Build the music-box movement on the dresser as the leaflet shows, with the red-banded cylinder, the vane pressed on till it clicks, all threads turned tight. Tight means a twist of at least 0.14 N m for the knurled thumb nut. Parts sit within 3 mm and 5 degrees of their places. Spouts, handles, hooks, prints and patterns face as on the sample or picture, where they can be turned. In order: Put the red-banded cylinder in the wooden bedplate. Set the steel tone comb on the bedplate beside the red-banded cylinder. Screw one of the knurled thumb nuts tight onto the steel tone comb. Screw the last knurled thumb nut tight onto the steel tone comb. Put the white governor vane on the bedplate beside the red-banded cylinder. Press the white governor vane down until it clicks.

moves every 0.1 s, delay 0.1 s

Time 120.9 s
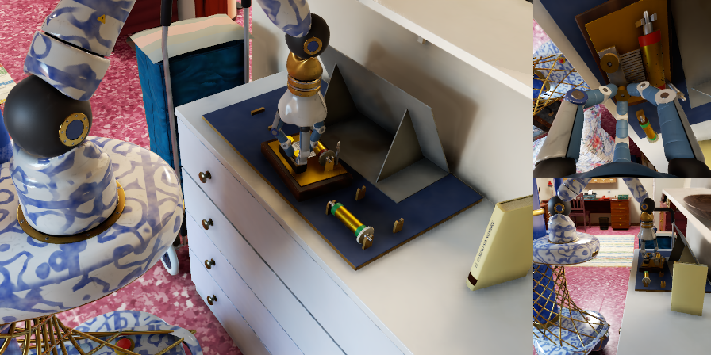C541 R520684474500600500588500452016t500484645i515508646m486508645e467560459

R500501499500551500500
R500501499500552500500e488508517
R500501499500552500500
R500501499500552500500i482495491m513489492
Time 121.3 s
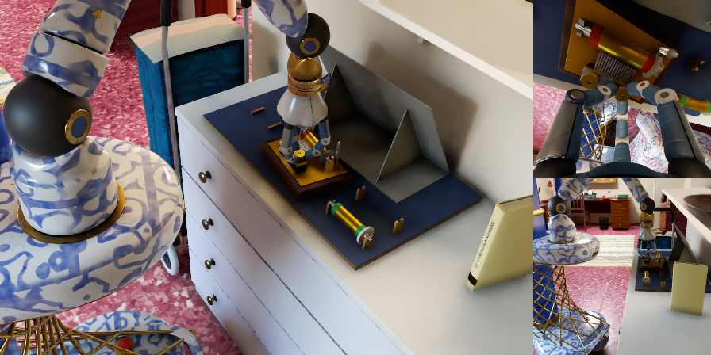C541 R520684474500600500519500402016t500484646i515507645m487508645e462564468

R500501499500552500500
R500501499500550501500
R500500500500498500500i481497491m512486491
hold
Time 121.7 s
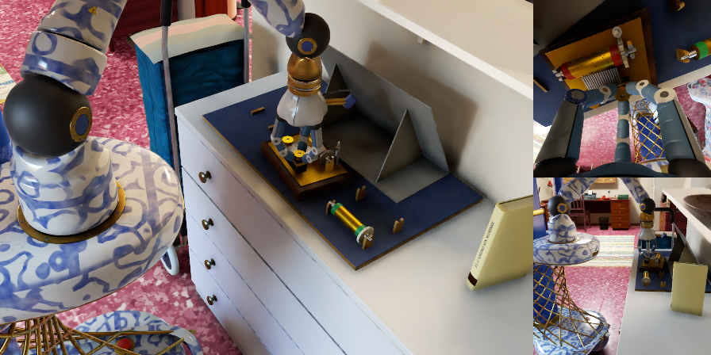C541 R520684474500600500463500407017t500484646i516505645m488510646e459567472

hold
hold
hold
R499500500500508500500
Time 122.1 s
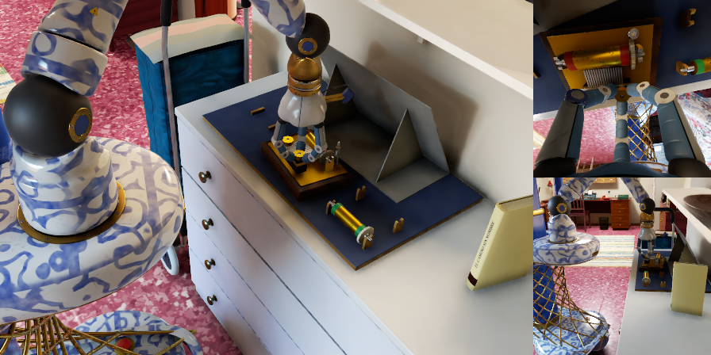C541 R520684474500600500482500402016t500484646i514508645m486508646e460566470

R499500500500516500500t500520489i475491484m522482483
R499500500500518500500t500526484i467486476m530478475
R500500500500518500500t500527483i466486475m530477474
R500500500500519501500m529477474
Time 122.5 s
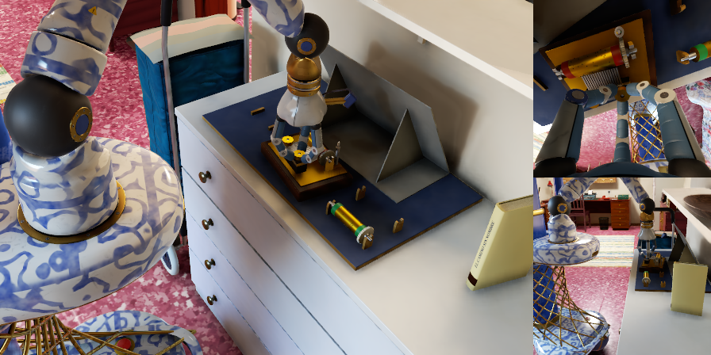C541 R520684474501600500461501408016t500484645i515506645m487509645e459566471

R500500500500498500500i465488474m528475474
hold
hold
Ri465489475m527475474
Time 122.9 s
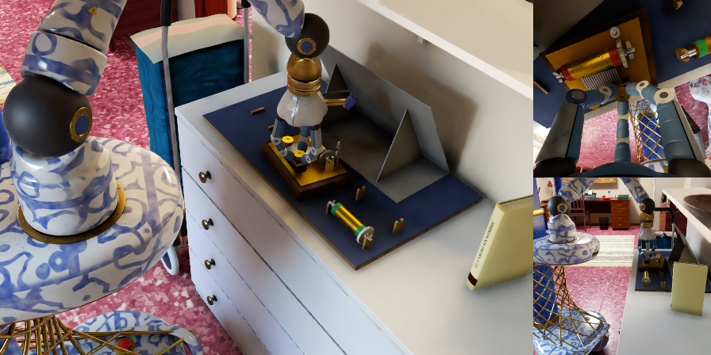C541 R520684474501600500460501408015t500484645i515506645m487509645e459567472

hold
R500500500500501500500
R500500500500507500500i465489475m527474474
R500500500500514500500
R499500500500514500500
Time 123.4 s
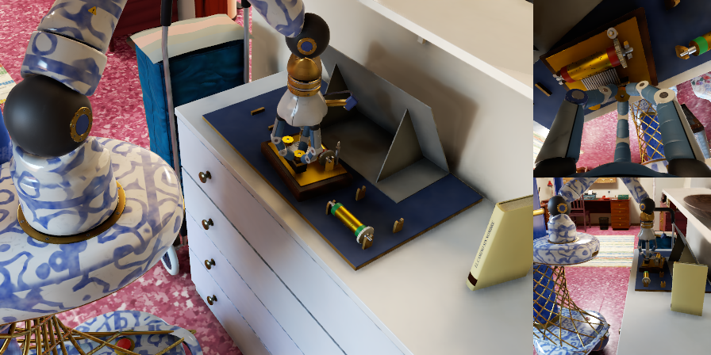C541 R520684474500600500452501413015t500484645i514506645m487510645e459567472

R500500500500498500500t501527483i465491475m526472474
hold
Rt501527483i465493476m526471474
hold
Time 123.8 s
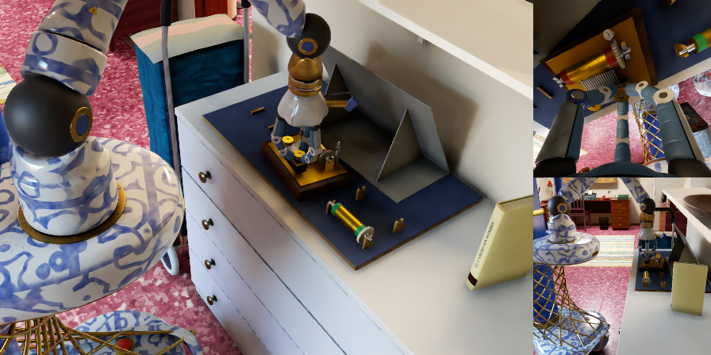C541 R521684474500600500453500412015t500484645i514506645m487509645e459567472

hold
R499500501500508500500
R499500501500516500500
R499500501500519500500
R500500500500498500500t501527483i465494477m526470473
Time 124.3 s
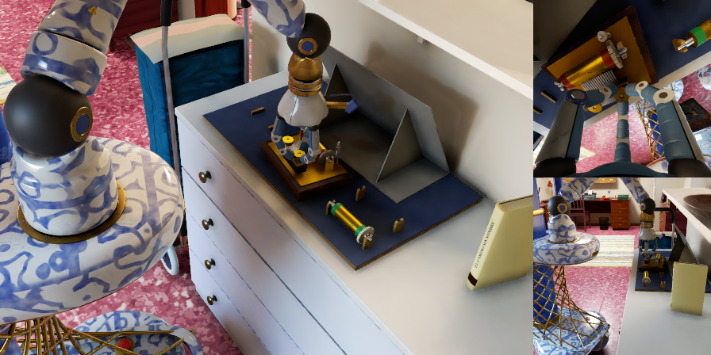C541 R521684474500600500444500417015t500485645i514506645m487510646e458568473

hold
Rt500518488i470486476m528499483
Rt500516489i493485491
Rt500507497i501485499m524504488
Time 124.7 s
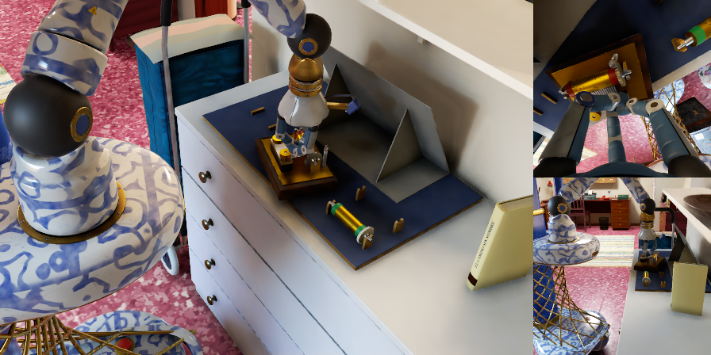C541 R520684474500600500445500416008t500504635i485506629m494485635e459568473

R500499500t500483511i524505517m492516510
R500496500t500482510
R500492500t500487508i521504515m496514506
R500490500t500490504i518505509m497509502
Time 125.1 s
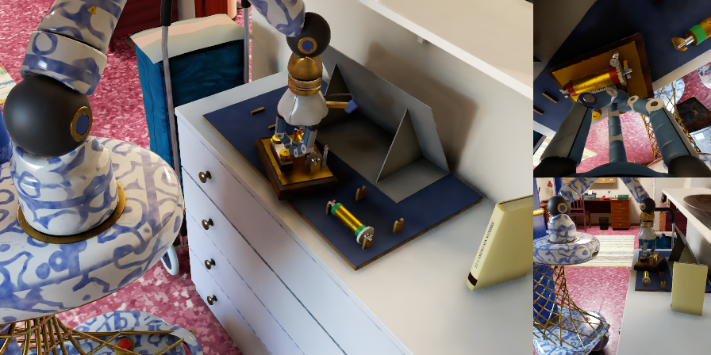C541 R521683474500600500445500416005t500491645i501508642m487496645e458567472

R500489499t500488501i515502502m494514501
R500488499t500490500m494511501
R500489500t500493500
R500492500
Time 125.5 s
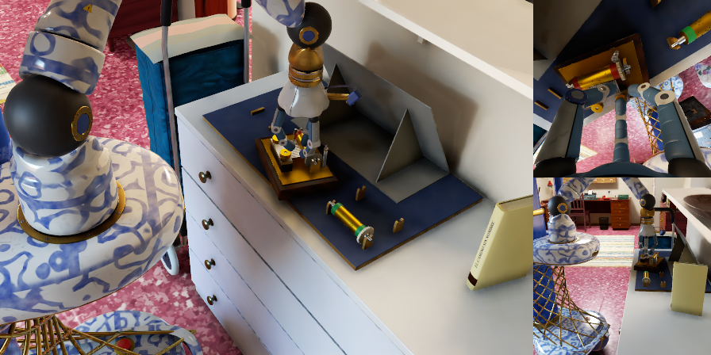C541 R520678474500600500445500416023t500480647i516511647m483509646e456565471

R500494500t500499500
hold
hold
hold
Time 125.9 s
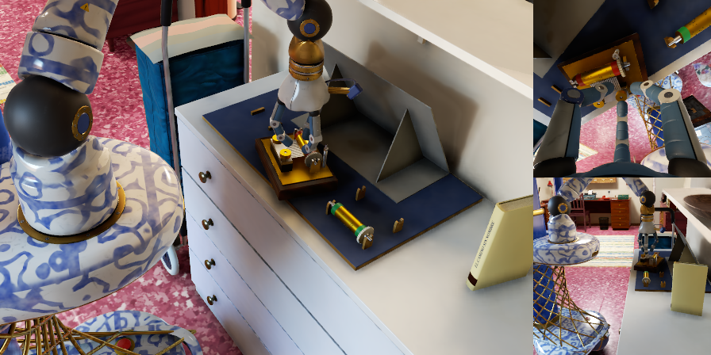C541 R520676474500600500445500416028t500478647i519511646m481511647e455564470

R496499507500499500500t500502499i498498499m503498499
R490498515500496500500t500505498i494496497m507496497
R482498528500486499500t500501499i499499499m502499499
R478499538500475498500t500503499i496498498m504497498
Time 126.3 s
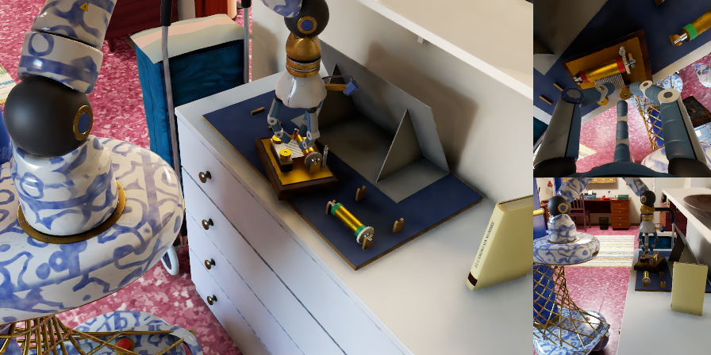C541 R518675477500600500448500415023t500480646i517510645m484510646e454563471

R479501540499466497500t500498502i503501502m497502502
R481503537499460497500
R484504535499458497500t500498501
R486504535498458497500
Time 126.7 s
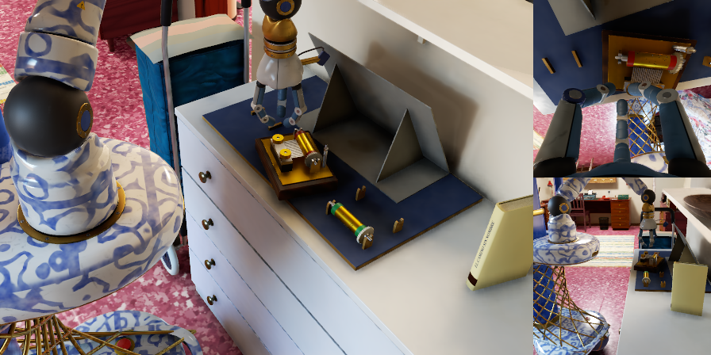C541 R510676493504600500493500400023t500480647i517509646m484510646e447563473

R489505535498458497500m499500500
R490506535498458497500e497509509
R492507535497459497500e498511511
R493508536497459496500
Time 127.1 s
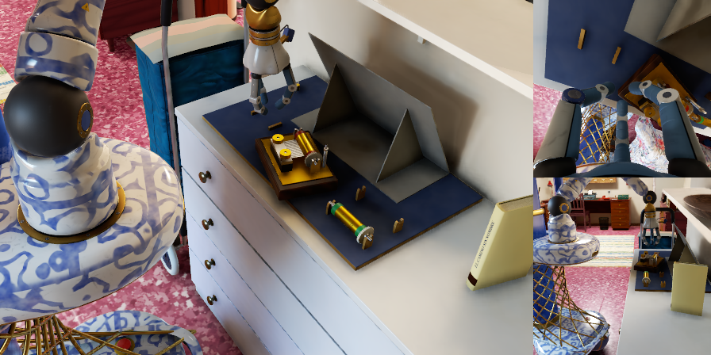C541 R505679511509600500561494421025t500479647i518510647m482510647e445567477

R496509536496458497500
R499509536496458497500
R502510536496459497500
R503510535495459496500
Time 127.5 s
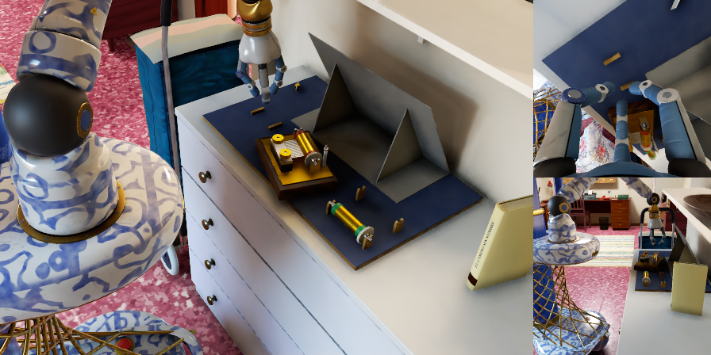C541 R504682525513599500593488466025t500479647i518510647m482510647e448572481

R507510534495459496500
R511510534494459497500
R516510534494459497500
R520509535494460497500
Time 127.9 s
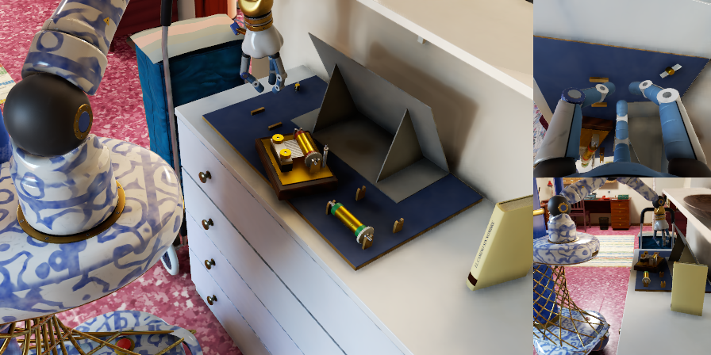C541 R507687540517599500595484528025t500479647i518510647m482510647e453583486

R525508533495468497500
R528507529496478497500
R522506520499488498500
R514505512
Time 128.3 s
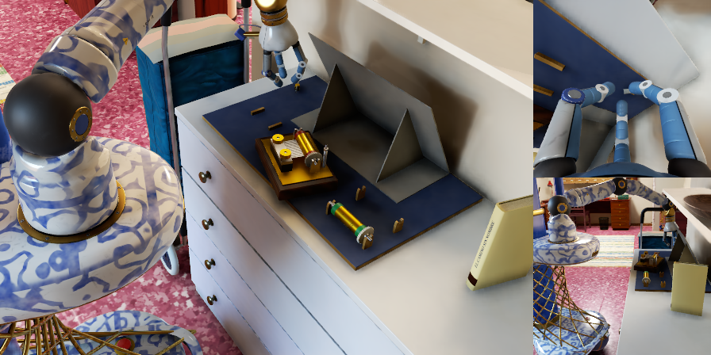C541 R519691555521598499568486572025t500479647i518510647m482510647e465608490

R507502506501499500500
R502501502
hold
hold
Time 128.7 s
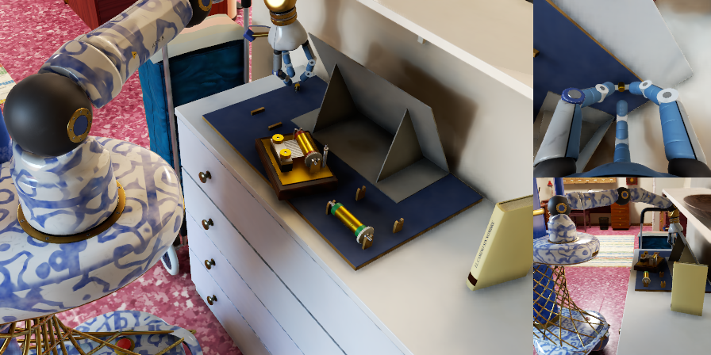C541 R522692557521598501566486573025t500479647i518510647m482510647e467612489

hold
hold
hold
R501501500
R502503500500499500500
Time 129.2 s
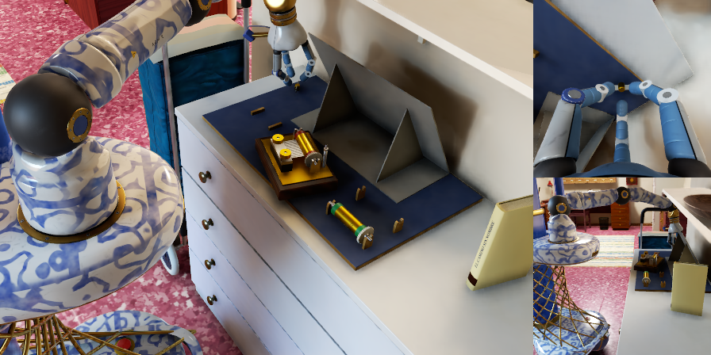C541 R522692557521598501567485573025t500479647i518510647m482510647e467613489

R502504500
R502504500
R501504500
R500505500
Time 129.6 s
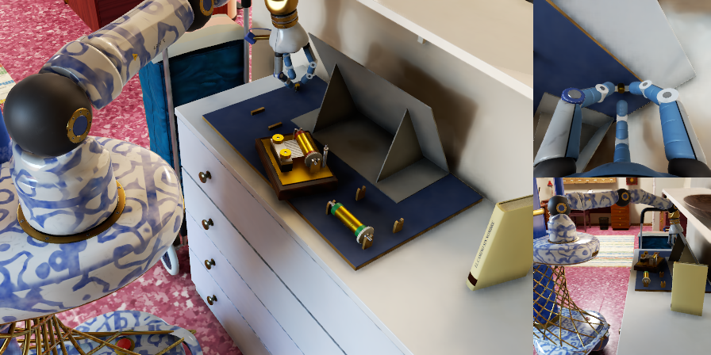C541 R523694557521598501566485574025t500479647i518510647m482510647e468615489

R500505500
R500505500
R500504500
R500503500
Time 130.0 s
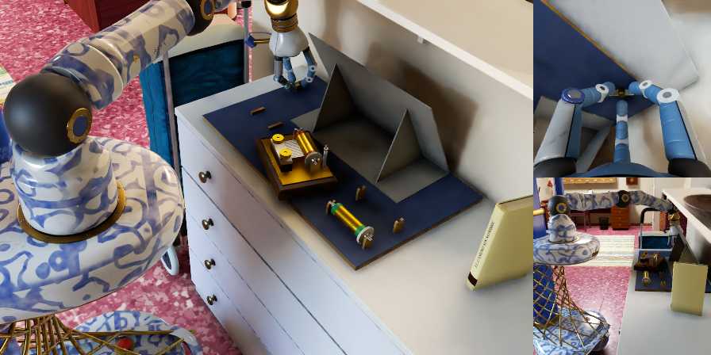C541 R523696557521598501566486574025t500479647i518510647m482510647e468617489

R500503500
R500503500
R500500500
hold
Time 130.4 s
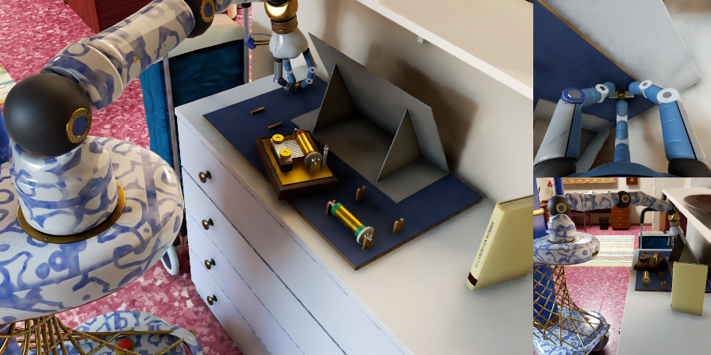C541 R523697558521598501566486574025t500479646i518510647m482510647e468618489

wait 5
Rt500502501i497499500m503498500
Rt500504500i495498500m505497500
R500501500t500505500
Rt500506500i495497500m505497500
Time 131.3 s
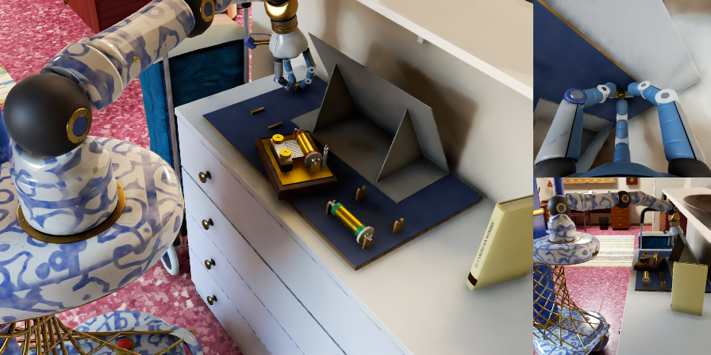C541 R523697558521598501566486574017t500483646i514508647m486508647e468618489

Rt500505500i496498500m504498500
Rt500503499i495497498m505497498
Rt500506497i491495495m510494494
Rt500508495i488494493m513492492
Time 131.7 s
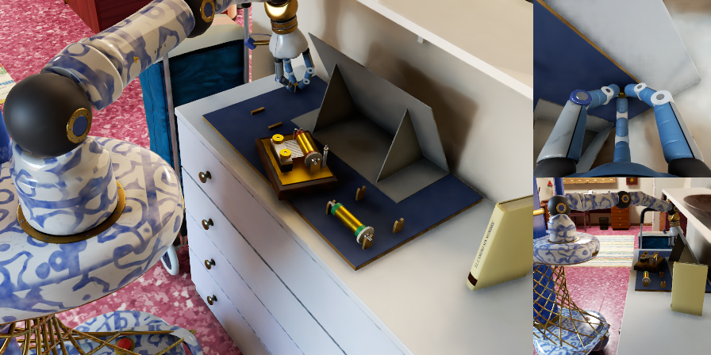C541 R523697558521598501566485574010t500487646i511506646m488507647e468618489

Rt500507496i490495494m512493493
R500498499t500508496i489495494m513493493
R502493496t500508496m514492492
R503487492t500506497i492497496m511493494
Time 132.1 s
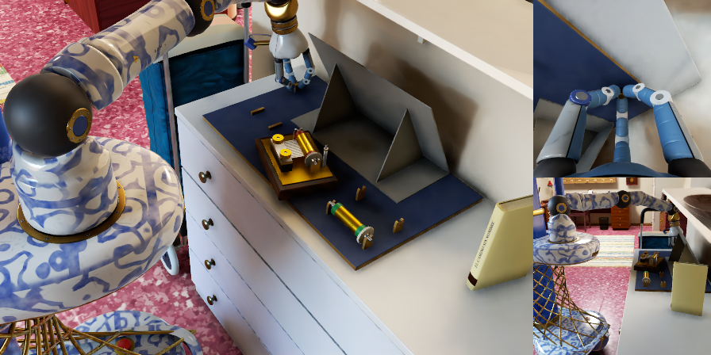C541 R523697557521598501566486574007t500488645i510504645m489507646e468617489

R500479481
R494473469500499500500i491497495m512493493
R484472457499497500500
R476477449499493500500t500508496i489496494m513492492
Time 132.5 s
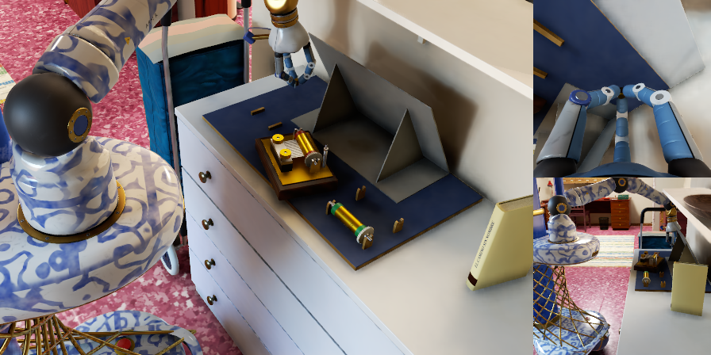C541 R520686544521598502564485575007t500488645i510504645m489506646e463589485

R477481444499487500500t500509495i488495493m515491491
R484483441499481501500t500510495i487495492m515490490
R495485439498478501500
R506486438498477500500
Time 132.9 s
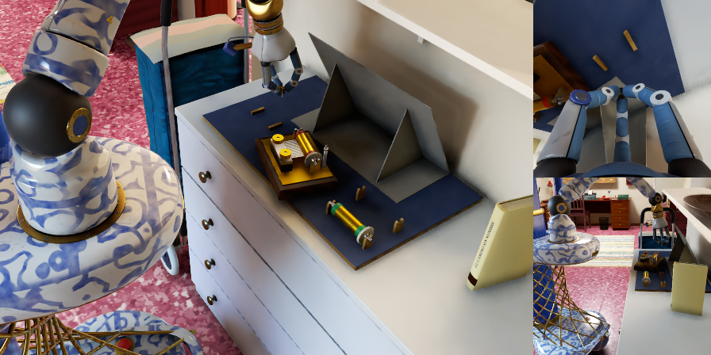C541 R513679523520598506547485587007t500488645i509504645m489506646e459568473

R516487440499478500500
R523488441499481500500
R529490444499488500500
R533492447
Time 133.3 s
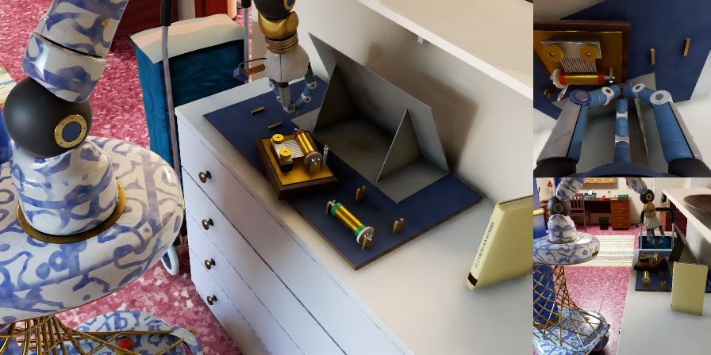C541 R521673494518598512517485597007t500488645i509504645m489506646e467554449

R533496454
R530498461t500506497i493498497m511493494
R522501473
R513503484
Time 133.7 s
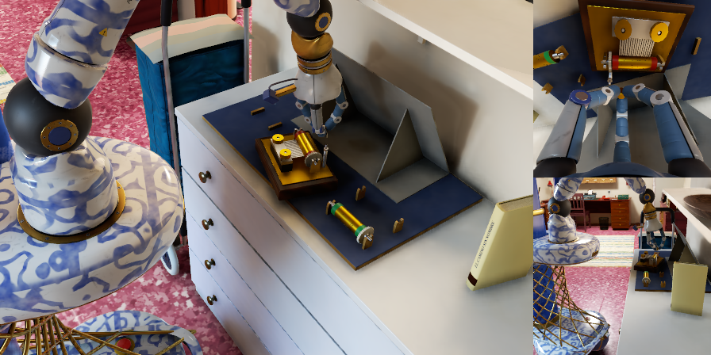C541 R533672477517598512517485597007t500488645i509504645m489506646e474553439

R506503494i492498496
R502501498
hold
hold
hold
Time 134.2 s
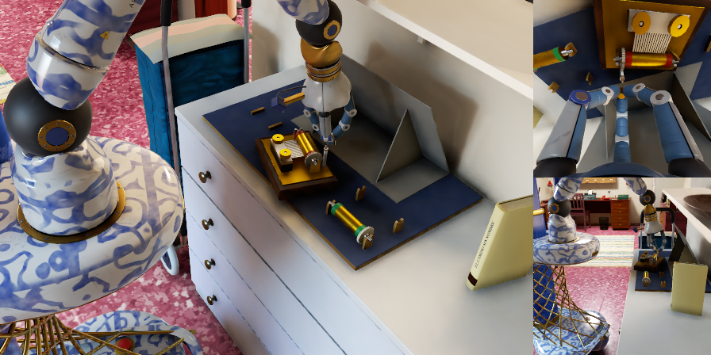C541 R534673475517598511517486598007t500488645i509505645m489506646e475554438

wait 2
R499500500
R497501500500502500500
R496503500500504500500
R496504500500503500500
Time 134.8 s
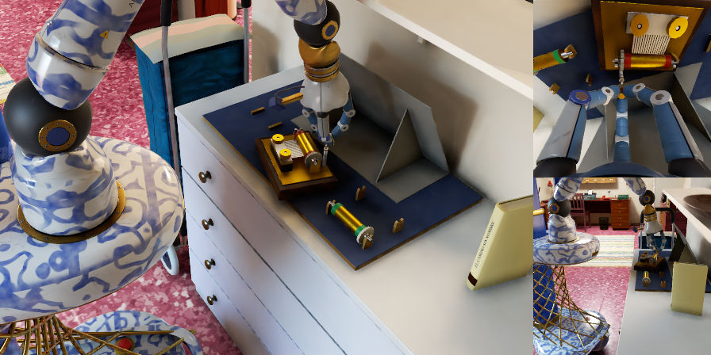C541 R533674475518598511520486597007t500488645i509505645m489506646e474554439

R497504500500502500500
R498504500500502500500
R499504500
R500504500
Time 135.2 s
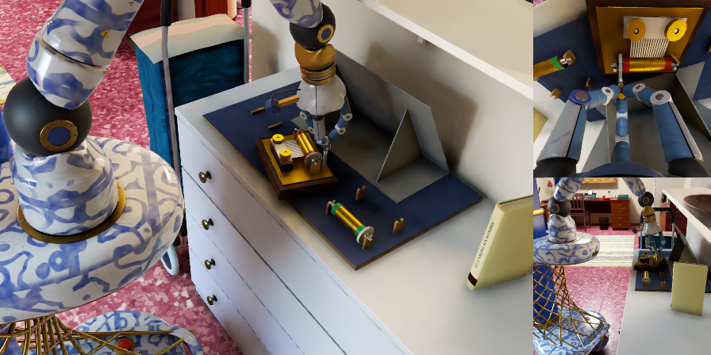C541 R532676475518598510522486596007t500488645i509505645m489506646e474554440

R500504500
R500503500
R500503500
R500503500
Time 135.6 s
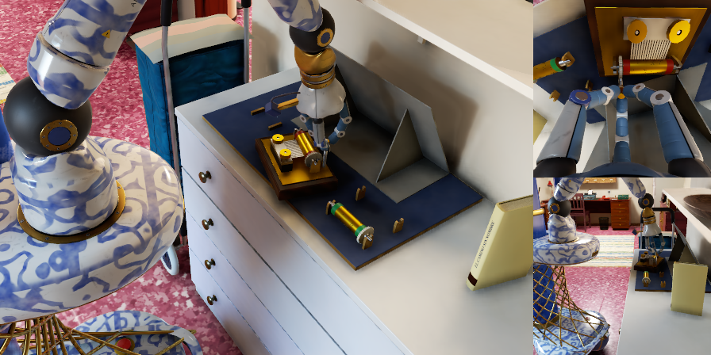C541 R532677475518598510522486596007t500488645i509505645m489506646e475555440

R500503500
R500503500
R500503500
R500500500t500507496i491497495m513491491
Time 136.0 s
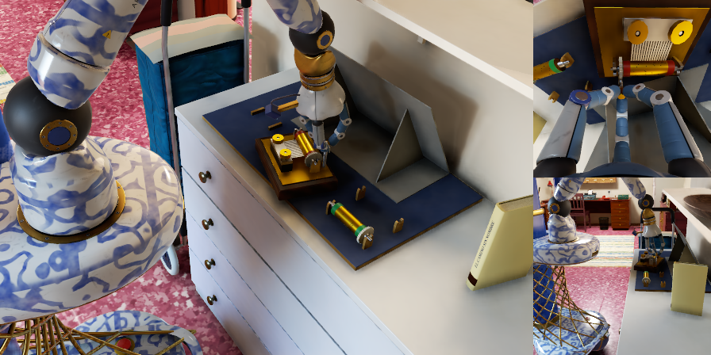C541 R532678475518598510522486596007t500488645i509505645m489506647e476555441

Ri490497495m514490491
R500500500t500508496
Rm514491491
hold
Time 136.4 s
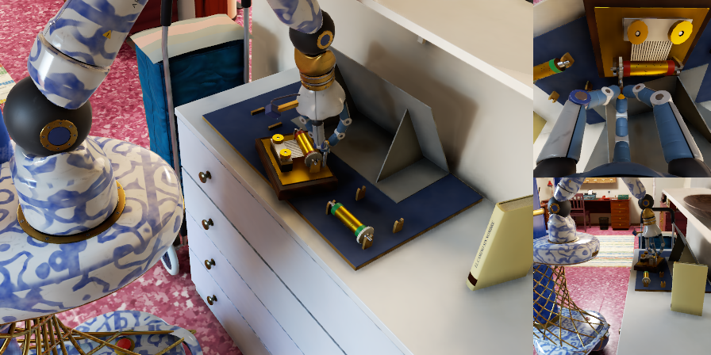C541 R532678475518598510522486596007t500488645i509505645m489506646e476555441

hold
Rt500506497i492498496m511493493
Rt500502499i497499499m504498498
Rt500499500i501500500m499500500
Rt500499500i501501500m499500500
Rt500498500i502501500m499500500
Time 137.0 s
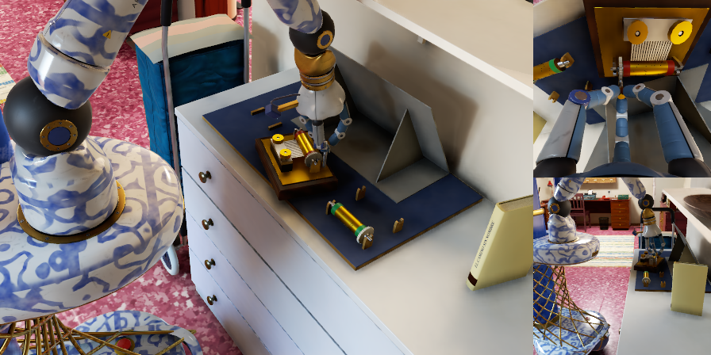C541 R532678475518598510522486596010t500487645i510505645m487507647e476555441

Rt500497500i502501500m499501500
Rt500496500i503502500m497502500
hold
Ri503502500
